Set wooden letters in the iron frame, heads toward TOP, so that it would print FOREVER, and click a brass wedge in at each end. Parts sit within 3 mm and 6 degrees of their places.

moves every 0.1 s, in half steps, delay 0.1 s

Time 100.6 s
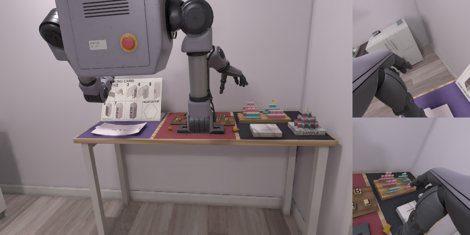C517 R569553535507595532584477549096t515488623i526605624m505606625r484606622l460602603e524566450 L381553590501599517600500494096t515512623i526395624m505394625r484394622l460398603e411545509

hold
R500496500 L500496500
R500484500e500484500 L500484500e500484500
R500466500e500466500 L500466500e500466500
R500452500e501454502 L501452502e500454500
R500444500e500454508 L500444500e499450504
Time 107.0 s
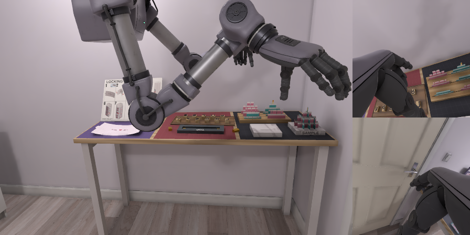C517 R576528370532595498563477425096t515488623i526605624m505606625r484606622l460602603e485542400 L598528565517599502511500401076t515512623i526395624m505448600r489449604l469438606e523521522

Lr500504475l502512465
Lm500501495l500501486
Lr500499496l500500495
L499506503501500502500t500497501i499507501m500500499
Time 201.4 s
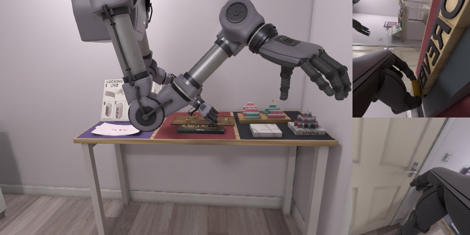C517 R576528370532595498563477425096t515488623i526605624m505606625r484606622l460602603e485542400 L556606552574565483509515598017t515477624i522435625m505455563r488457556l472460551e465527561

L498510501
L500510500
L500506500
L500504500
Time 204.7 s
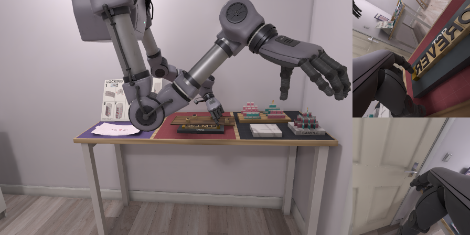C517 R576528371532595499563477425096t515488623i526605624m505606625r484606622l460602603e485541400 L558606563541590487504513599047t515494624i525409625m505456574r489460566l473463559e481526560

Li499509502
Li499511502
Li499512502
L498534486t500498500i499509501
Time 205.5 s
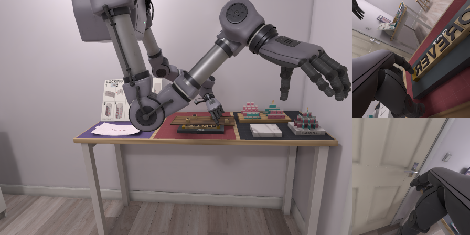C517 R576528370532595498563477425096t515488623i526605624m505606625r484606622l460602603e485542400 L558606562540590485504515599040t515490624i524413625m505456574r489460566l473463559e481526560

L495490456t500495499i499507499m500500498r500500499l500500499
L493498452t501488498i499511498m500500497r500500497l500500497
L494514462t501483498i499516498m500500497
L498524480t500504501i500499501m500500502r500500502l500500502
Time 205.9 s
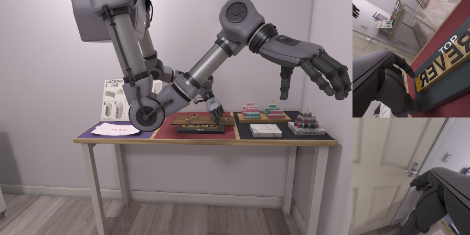C517 R576528370532595498563477425096t515488623i526605624m505606625r484606622l460602603e485542400 L557605554541591489503510599025t515481624i523425625m505456572r489460564l473463558e473528559

L501520496t499507501i500494502l500500503
Lt500509501
hold
hold
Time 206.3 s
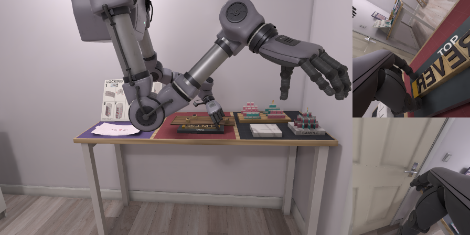C517 R576528370532595498563477425096t515488623i526605624m505606625r484606622l460602603e485542400 L557608552541591490503510599025t514480624i523425626m505456574r489460566l473463560e473530556

L498504501t501499501i500503500
Lt501496501i500506500
Li499506500
Lt501495500i499506500
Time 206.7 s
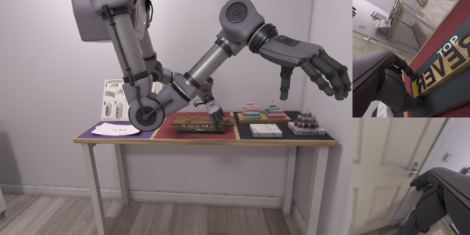C517 R576528370532595498563477425096t515488623i526605624m505606625r484606622l460602603e485542400 L557608552541591490503509600022t514479625i523429626m505456574r489460566l473463560e473530556

L499504498t501494500i499505500
hold
Lt502498499i500503499
Lt502492498i499508497m500500499r500500499l500500499
Lt503487497i499513496m500500497r500500497l500500497
Lt503483496i499515495
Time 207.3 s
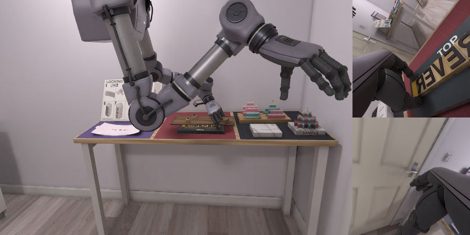C517 R576528370532595498563477425096t515488623i526605624m505606625r484606622l460602603e485542400 L557608552541591490503509599018t513478624i522434626m505456574r489460566l473463560e473530556

Lm500500497r500500497l500500497
L500500500i499514496m500500497r500500497l500500498
L500498500m500500497r500500497l500500498
L500496500m500500497r500500497l500500498
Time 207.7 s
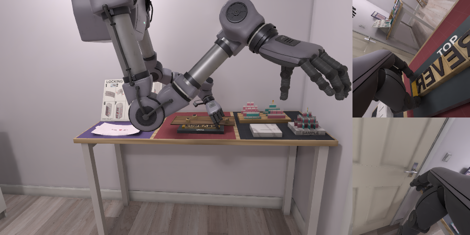C517 R576528370532595498563477425096t515488623i526605624m505606625r484606622l460602603e485542400 L557608552541591490503510599016t513476624i522435625m505456570r489460562l473462556e473530556

L500494500t503489498i499510497m500500497r500499497l500499498
Lt502490499i499508498m500500497l500499498
Lt502488498i499510497m500500497r500499498l500499498
Lt502486497i499511497m500500497r500499498l500499498
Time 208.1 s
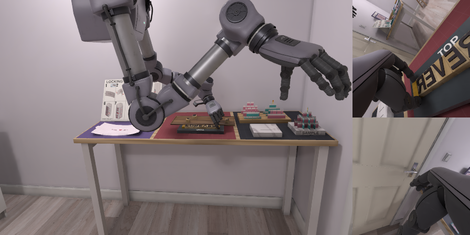C517 R576528370532595498563477425096t515488623i526605624m505606625r484606622l460602603e485542400 L557607552541591490503510599017t514477624i522435626m505456566r488459558l473462553e473530556

Lt502485496i499513496m500499498
L500500500t502484496i499514495r500499499l500499499
Lm500499499r500499499l500499499
hold
Li499514496
L500500500
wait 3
Lt502485497i499513496
L500498500499500498500t501493499i499506499
Lt500501500i500500501
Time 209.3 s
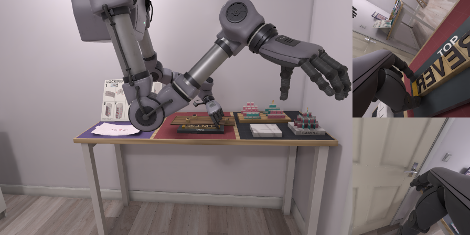C517 R576528370532595498563477425096t515488623i526605624m505606625r484606622l460602603e485542400 L557608552541591489503510599017t513477624i522435626m505455563r488457556l472460551e473530556

L500496500499500498500i500499500
L500498500
Lt500500499i500499499
L500498500t500501500i500499500
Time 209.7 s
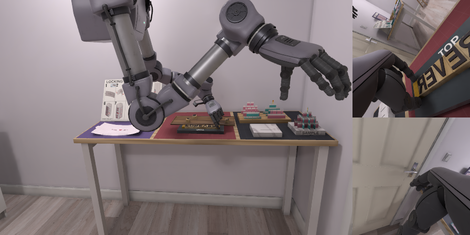C517 R576528370532595498563477425096t515488623i526605624m505606625r484606622l460602603e485542400 L557607552542590489503511599020t513478624i522433626m505455563r488457556l472460551e473529557

L499486498501500502500t500505500i500494500m500500501r500500501l500500501
L498470501t501508500i501491500m500501505r500501505l500501504
L494448502501500502500t501509500i501489500m500502507l500501504
L491428505t501510500i501489500m500502508r500501505l500501505
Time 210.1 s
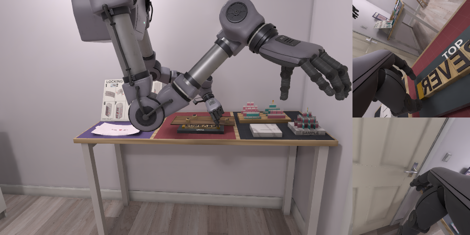C517 R576528370532595498563477425096t515488623i526605624m505606625r484606622l460602603e485542400 L556603551541590489503510599029t514484624i523425626m505456566r488458559l472461553e471529558

L481412506t501506500m500500506r500501505l500501504
L471406507t501502500r500501504l500501504
L464408507m500499502r500501503
L468422506r500501502
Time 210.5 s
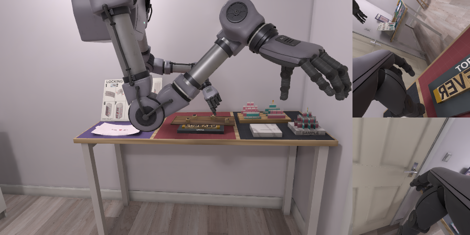C517 R576528370532595498563477425096t515488623i526605624m505606625r484606622l460602603e485542400 L552585553541591490503510599040t515491624i524417626m505456573r489459565l473462558e461519570

L477442501m500500501
L485460500
L492480500
hold
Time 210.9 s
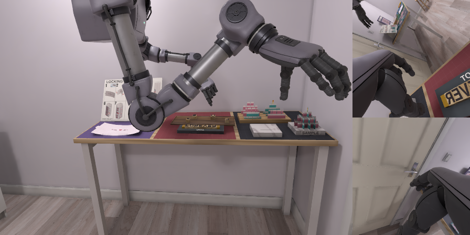C517 R576528370532595498563477425096t515488623i526605624m505606625r484606622l460602603e485542400 L547574553541591490503510599040t515491624i524416626m505456574r489460566l473462559e456503583

hold
hold
hold
hold
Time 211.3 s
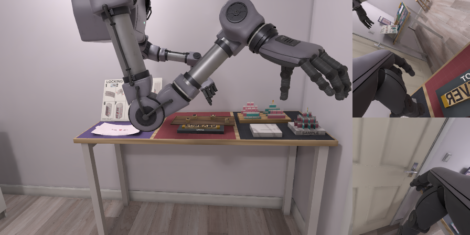C517 R576528370532595498563477425096t515488623i526605624m505606625r484606622l460602603e485542400 L547573553541591489503510599040t515491624i524416626m505456574r489460566l473462559e456502584

hold
hold
hold
hold
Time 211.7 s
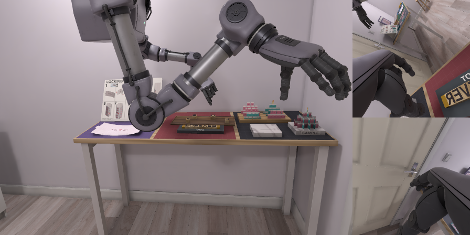C517 R576528370532595498563477425096t515488623i526605624m505606625r484606622l460602603e485542400 L547573553541591489503510599040t515491624i524416626m505456574r489460566l473462559e456502584

done
